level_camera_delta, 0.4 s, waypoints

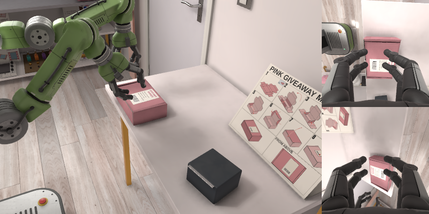R -80 482 790, 52 82 25, -74 58 -35, 39, tips 18 -28 147, 18 28 147, -18 28 147, -18 -28 147. L -135 529 1039, 1 100 -2, 90 0 43, 36, tips 19 27 146, 18 -26 146, -18 -26 146, -18 26 146. Base. Camera 1434, 1 58 82, 100 -2 0

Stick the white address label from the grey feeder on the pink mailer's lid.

R500500500500500500501t500500500i500500500 L481477551500500501503t500502500i500498500m500498500r500501500 B500500500
